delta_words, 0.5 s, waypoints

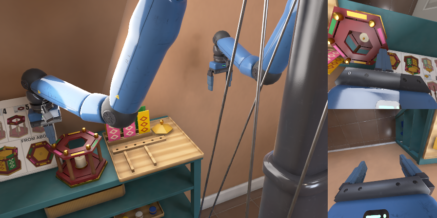R 246 470 1179, 0 100 0, -91 0 -42, 94. L -420 480 773, -2 100 4, -93 0 -38, 0. Base. Camera 1450, -2 44 90, 100 5 0

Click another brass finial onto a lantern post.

R right 0 L down 21 B500500500
